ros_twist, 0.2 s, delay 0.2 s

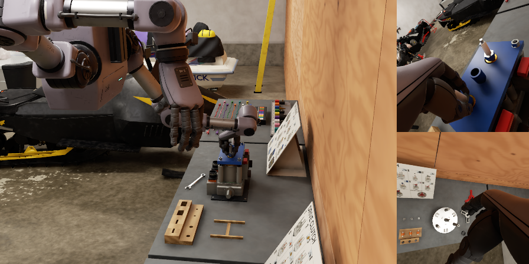R 377 -456 1452, -40 23 -89, 71 -54 -46, 96, tips 15 -12 123, 26 105 124, 5 106 125, -16 106 122, -40 102 103. L 402 524 995, 0 0 -100, 83 -56 0, 15, tips 15 -32 124, 22 -62 125, 5 -61 125, -11 -41 64, -27 -38 58. Base. Camera 574 -1330 1753, -16 93 -33, 99 16 -2

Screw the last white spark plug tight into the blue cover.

right_twist: {linear: {x: 0.000, y: 0.000, z: 0.000}, angular: {x: 0.00, y: 0.00, z: 0.00}}
right_gripper: {position: 0.096}
right_thumb: {thumb_x: 0.000, thumb_y: 0.000, thumb_z: 0.000}
right_index: {index_x: 0.000, index_y: 0.000, index_z: 0.000}
right_middle: {middle_x: 0.000, middle_y: 0.000, middle_z: 0.000}
right_ring: {ring_x: 0.000, ring_y: 0.000, ring_z: 0.000}
right_little: {little_x: 0.000, little_y: 0.000, little_z: 0.000}
left_twist: {linear: {x: 0.002, y: 0.000, z: -0.006}, angular: {x: -0.01, y: -0.04, z: -2.10}}
left_gripper: {position: 0.000}
left_thumb: {thumb_x: 0.000, thumb_y: 0.000, thumb_z: 0.000}
left_index: {index_x: 0.000, index_y: 0.005, index_z: 0.001}
left_middle: {middle_x: 0.000, middle_y: 0.000, middle_z: 0.000}
left_ring: {ring_x: 0.000, ring_y: 0.000, ring_z: -0.007}
left_little: {little_x: 0.000, little_y: 0.000, little_z: -0.008}
cmd_vel: {linear: {x: 0.000, y: 0.000}, angular: {z: 0.00}}
